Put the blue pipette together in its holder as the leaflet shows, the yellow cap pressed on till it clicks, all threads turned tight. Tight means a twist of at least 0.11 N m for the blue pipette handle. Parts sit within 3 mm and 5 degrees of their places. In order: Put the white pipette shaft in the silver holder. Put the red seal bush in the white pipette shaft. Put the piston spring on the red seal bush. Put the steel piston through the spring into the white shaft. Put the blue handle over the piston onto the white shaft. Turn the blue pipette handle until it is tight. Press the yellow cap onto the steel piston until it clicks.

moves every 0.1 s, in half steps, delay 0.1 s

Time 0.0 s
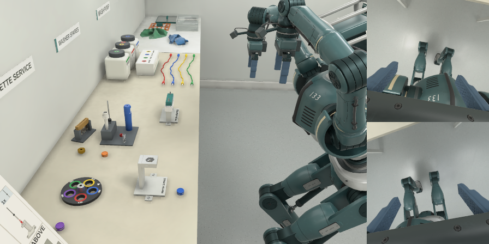C530 R572620561500600500513500599110e613579624 L582601502499600500512500599110e602571434

hold
R500496500 L500496500
R500486500e500486500 L500486500e500486500
R500474500e500472500 L500474500e500472500
R500462500e500462500 L500462500e500462500
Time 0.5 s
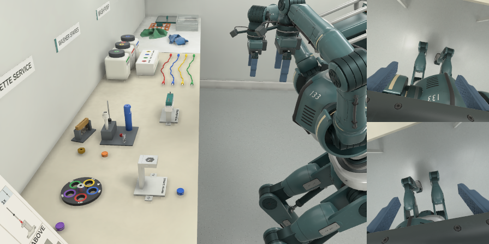C530 R572616561500600500513500599110e613576624 L582598502500600500512500599110e602568434

R500454500e501458498 L500452500e499458502
R500448500e501456498 L500448500e501456503
R500454500e500458500 L502454501e500458500
R500458500e500458500 L500460500e500458500
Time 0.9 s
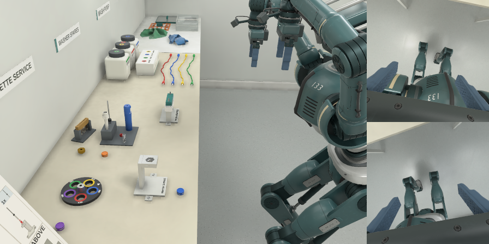C530 R572606561500600500512500599110e613567624 L582587502499600500512500599110e602559435

R500460500e500458500 L500460500e500458500
R500458500e500458500 L500458500e500458500
R500458500e500458500 L500458500e500458500
R500458500e500458500 L500460500e500458500
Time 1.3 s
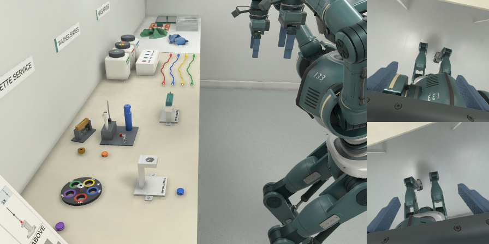C530 R572597561500600500513500599110e613558624 L582578502499600500512500599110e602550435

R500458500e500458500 L500458500e500458500
R500460500e500458500 L500458500e500458500
R500458500e500458500 L500458500e500458500
R500458500e500458500 L500460500e500458500
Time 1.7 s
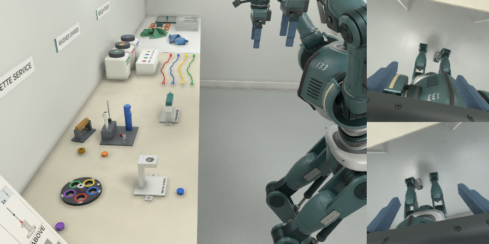C530 R572588561500600500513500599110e613549624 L582569502499600500512500599110e602541435

R500460500e500460500 L500460500e500458500
R500466500e499462502 L500466500e499460497
R500478500e499468504 L500476500e499466496
hold
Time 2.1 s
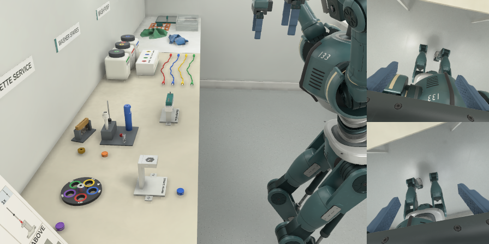C530 R572581561500600500513500599110e613541624 L582562502499600500512500599110e602532434

hold
hold
R500496500
hold
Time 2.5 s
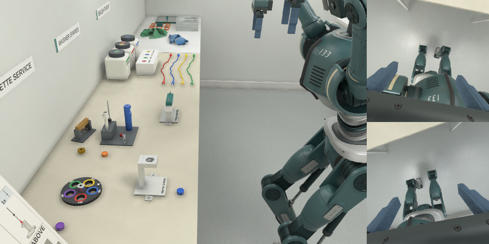C530 R572581561500600500513500599110e613540624 L582562502500600500512500599110e602532434

B501500501
B508504507
B521510518
B536516531
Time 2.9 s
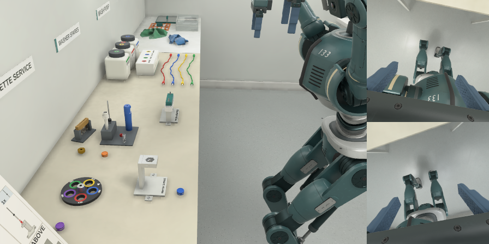C530 R568581559499600500510500599110e606540622 L580562500499600499509501600110e600532432

B546521540
B550523543
B547522540
B538517533
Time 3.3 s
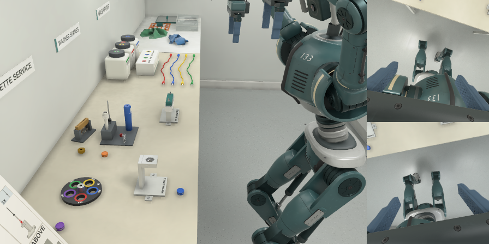C530 R542581541500600500498500600110e574540609 L560562484500600500497500600110e590532419

B526511523
B512505511
B509503508
B520505517
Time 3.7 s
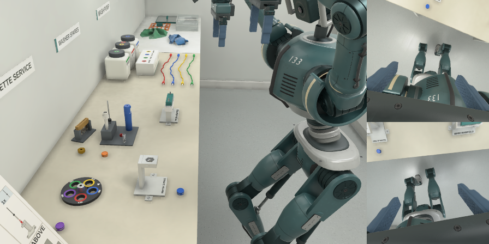C530 R534581533500600500493500600110e561540602 L555562477500600500493500600110e587532414

B537509530
B549512539
B553513542
B550513541
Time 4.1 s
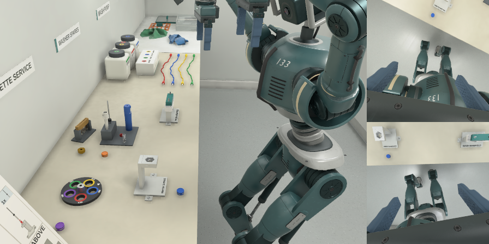C530 R513581518500600500483500599110e534540590 L540562464500600499482500598110e579532405

B541510533
B528507523
hold
hold
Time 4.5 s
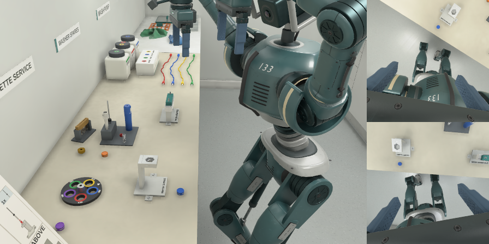C530 R500581506500600501476500597110e516540579 L530562454500600500475500597110e574532398

hold
hold
hold
hold
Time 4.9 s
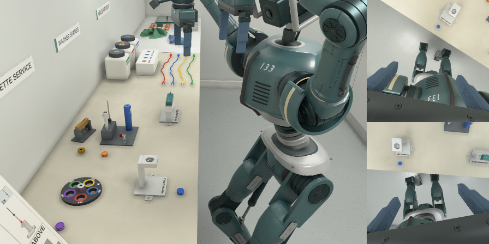C530 R501581507500600500476500597110e517540580 L532562455500600499475500597110e575532399

hold
hold
hold
R491508503500500500460 L504506493
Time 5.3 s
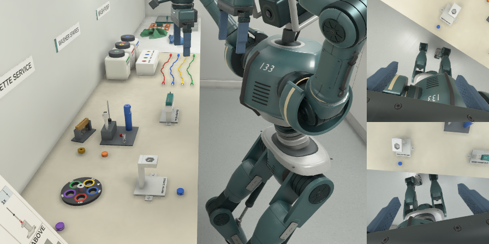C530 R501581507500600500476500597110e517540580 L532562455500600499475500597110e575532399

R480516508500502500460 L512516483
R463530518500504500460 L521530467e506530456
R446544525500506500460 L528542450e511544440
R432554529500508500460 L533556441e525552435
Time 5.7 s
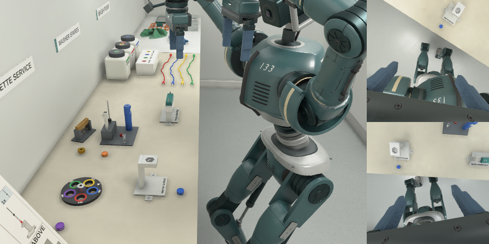C530 R494587510500600500479500598078e514544582 L536568449499600500475500597110e577538390

R426560533500508500460 L535566442e535556438
R424560534500510500500 L530570453e530552447
R424560534500510500500 L519568468501500498500e521544461
R424562534500508500500 L509554486
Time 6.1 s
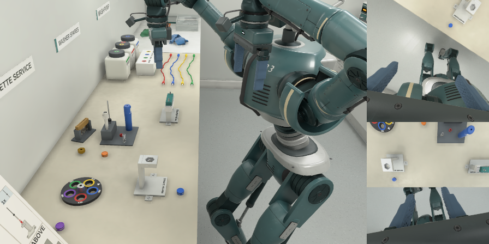C530 R478599517500600500485500599042e509552586 L542583438500600500476500597110e583549379

R424562534500508500500 L503534497
R424560534499508502500 L500514500
R424562534501508503500e482526498 L500504500
R424562534501510503500
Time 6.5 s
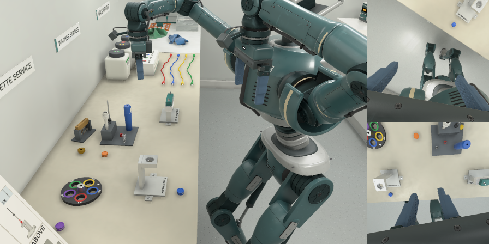C530 R461613525500600500491500600038e504559587 L542587438500600500476500597110e583551377

R424560534500510500500
R423560536500508500500
R422562534500508500500
R424562534499508502500
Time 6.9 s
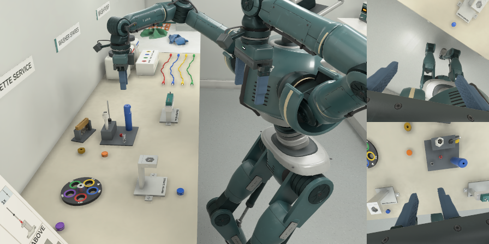C530 R445626532501600500498500600038e499567584 L542587438500600500476500597110e583551377

R425560533499508502500
R431554532502508501500
R439548527502508501500
R454536519
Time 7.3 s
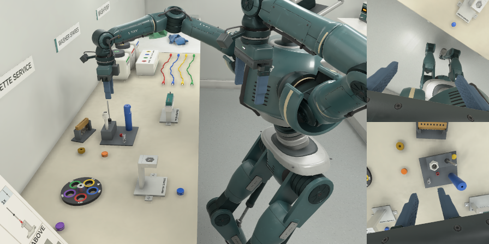C530 R430638539501600500504500600038e493575578 L542587438500600500476500597110e583551377

R471522512499504502500
R488508505
R497502501
R500500500
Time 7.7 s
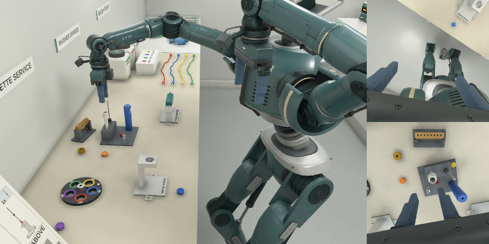C530 R426641540500600500505500600038e492577576 L542587438500600500476500597110e583551377

hold
R499502502
R498510508
R496522513500502500500e499504502
R497544516498504499500
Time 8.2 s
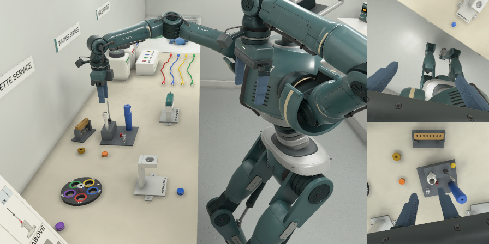C530 R425643542500600500506500600038e492578577 L542587438500600500476500597110e583551377

R498560514499504497500
R499564510
R499556502
R501542498
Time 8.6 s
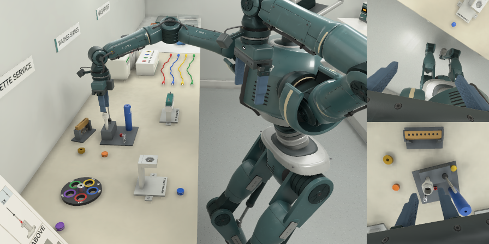C530 R425656544501600500508500600038e490584577 L542587438500600500476500597110e583551377

R500526500
R500512500
hold
hold
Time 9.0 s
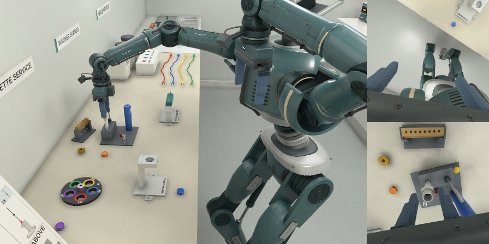C530 R425659544501600500508500600038e490586577 L542587438500600500476500597110e583550377

R500500500500500500483
hold
hold
hold
hold
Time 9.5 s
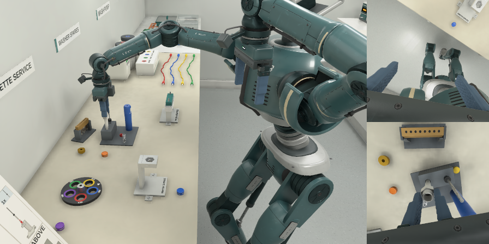C530 R425659544501600499508500600021e490586577 L542587438500600500476500597110e583550377

hold
R500500500500500500511
hold
hold
hold
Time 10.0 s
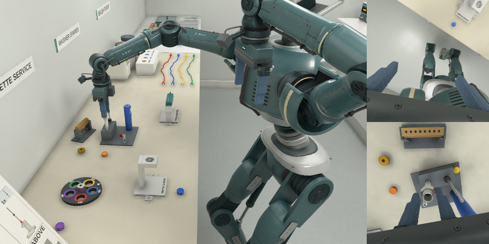C530 R425659544501600500508500600032e490586577 L542587438500600500476500597110e583550377

R500502500
R497508501501498503500
R496510501501496503500
hold
hold
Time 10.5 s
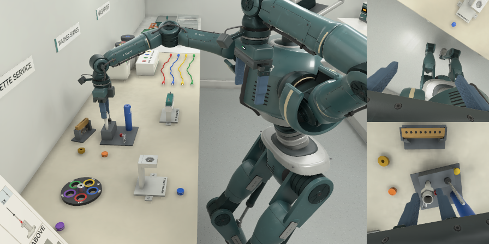C530 R424661544500600500506500600032e490586576 L542587438500600500476500597110e583550377

hold
R500498500500500500489
hold
R500500500
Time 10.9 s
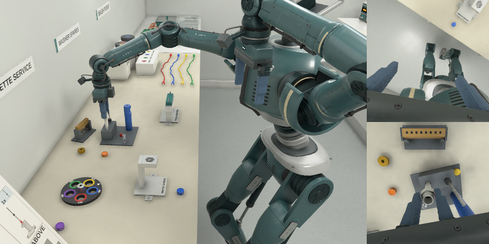C530 R424661544500600500506500600024e490586576 L542587438500600500476500597110e583550377

hold
hold
R500500500500500500496
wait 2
R500488500
R500472500
R503446499
R506426494
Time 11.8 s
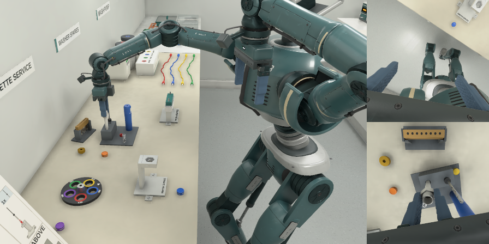C530 R425657544500600500506500600024e491584577 L542587438500600500476500597110e583550377

R512410481e511450499
R518406470
R529412455
R540426441
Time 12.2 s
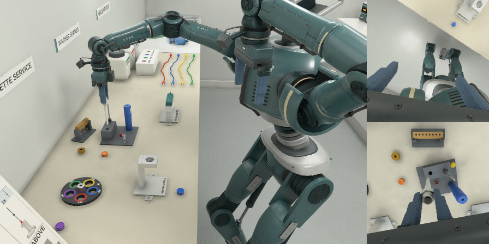C530 R428638539500600500506500600024e493573577 L542587438500600500476500597110e583551377

R548444427
R553458420498498499500
R557474415e505470478
R557482413e503472472
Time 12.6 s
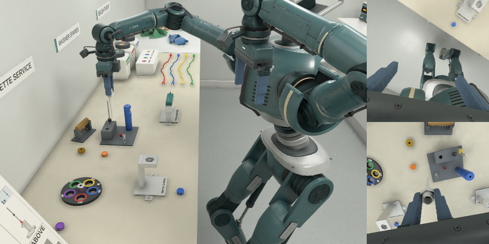C530 R438627524500600500505500600024e495566574 L542587438500600500476500597110e583551377

R557488413e500478466
R558490411e498480461
R560492412e499482458
R559490414e499482451
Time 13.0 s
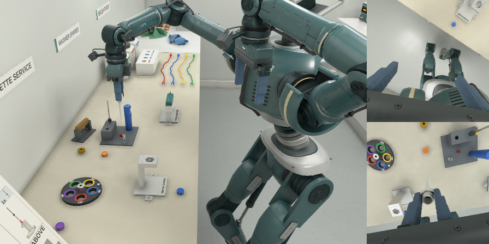C530 R451624505500600500505500600024e495561566 L542587438500600500476500597110e583551377

R557490413e500484448
R558490411e501484444
R560494412e502488440
R557496413e503490438
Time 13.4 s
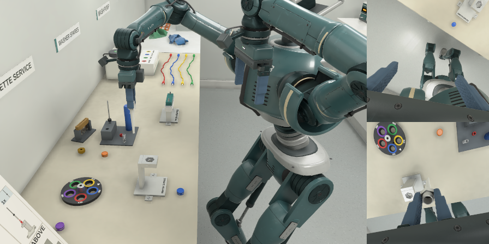C530 R464622486500600500505500600024e495558553 L542587438500600500476500597110e583551377

R553502420499498497500e505494439
R547508431
R532514453
R516518476
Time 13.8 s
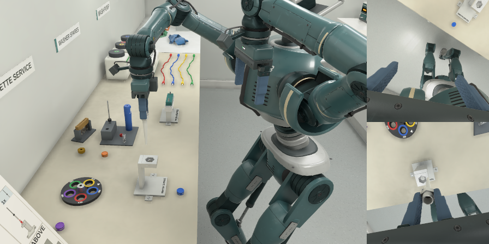C530 R474623472501600500505500600024e496557544 L542587438500600500476500597110e583551377

R505512491
hold
hold
R499500502
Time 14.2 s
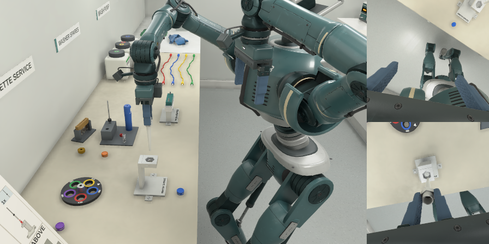C530 R476625468501600499504501600024e496558541 L542587438500600500476500597110e583551377

R499502502
R499512497
R499526496501502503500
R500546494
R499562496500502500500
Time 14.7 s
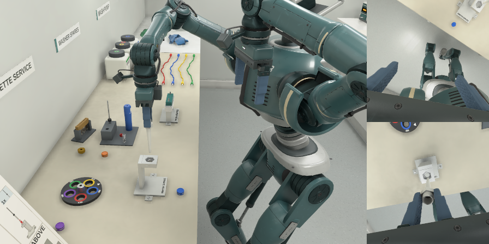C530 R476628468500600500505500600024e495559540 L542587438500600500476500597110e583551377

R499572497
R498572499e489526488
R500570500
R500566500
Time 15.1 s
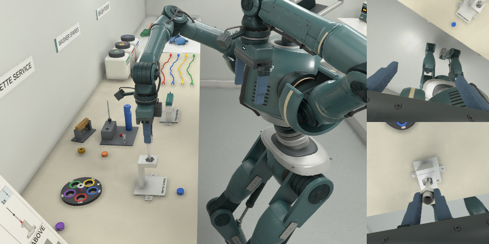C530 R476644467500600500506500600024e492567537 L542587438500600500476500597110e583550377

R500554500
R500538500
R500518500
hold
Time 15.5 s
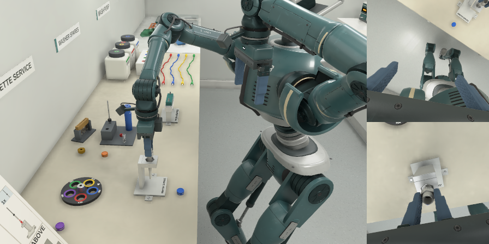C530 R476655467500600500506500600024e491571536 L542587438500600500476500597110e583551377

hold
R502504501
R503510499502502501500
R501516498
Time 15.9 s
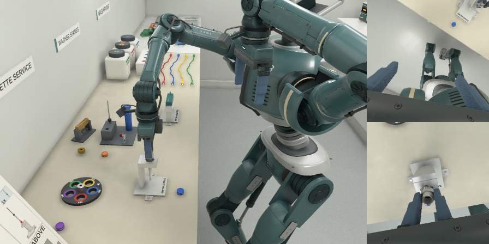C530 R476656467500600500506500600024e491572536 L542587438500600500476500597110e583551377

R500516500
R500514500
R500510500
R500506500
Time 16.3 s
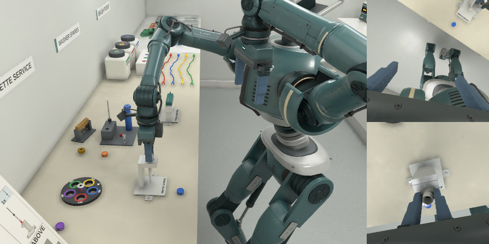C530 R476659467500600500507500600024e490573535 L542587438500600500476500597110e583551377

hold
hold
R500500500500500500512
hold
hold
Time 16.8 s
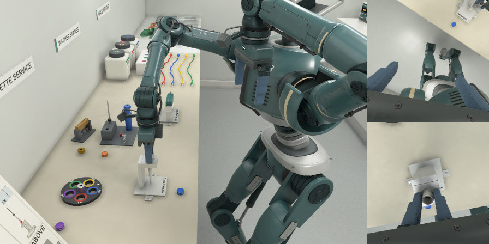C530 R476659467500600500507500600032e490574535 L542587438500600500476500597110e583551377

hold
R500498500
R500488500
R498474506
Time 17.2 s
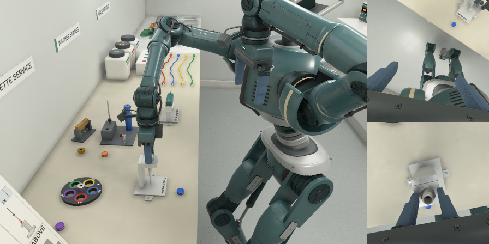C530 R476658467500600500507500600036e490573535 L542587438500600500476500597110e583551377

R488456524
R476448543500502500540
R464460568501502498540e501476563
R456480587501502498540e500486573
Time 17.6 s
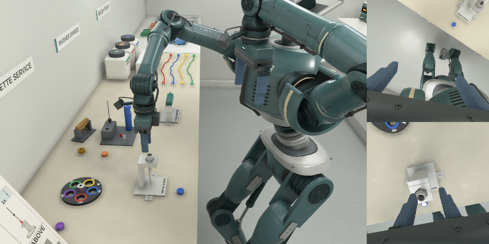C530 R471649476500600500507500600051e491568544 L543587438500600500476500597110e583551377

R451496595500504500536e500496578
R451506595e501504576
R449510595500502500500e503510570
R449510595e504512566
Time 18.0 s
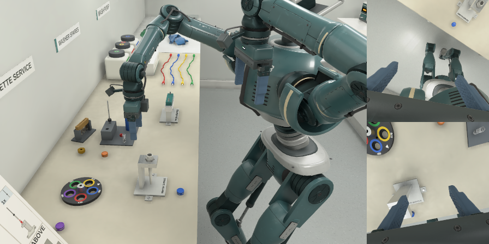C530 R460649496500600500509500600087e491568561 L542587438500600500476500597110e583551377

R449510595500502500500e507514563
R451508595e507522563
R451510595502502501500e507534563
R449512593502504501500
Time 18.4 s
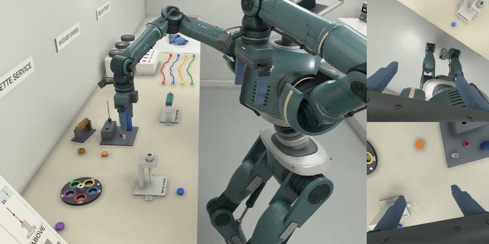C530 R449651517500600500511500599087e492573575 L542587438500600500476500597110e583551377

R450522591
R454534586500504500500
R462558574
R472578556
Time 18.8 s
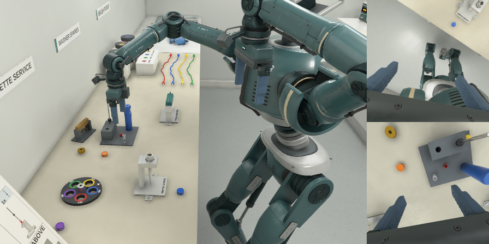C530 R439659535501600500513500599087e493581582 L543587438500600500476500597110e583551377

R483590534502502501500e494554504
R491586516
R496564505
R500538500499502502500
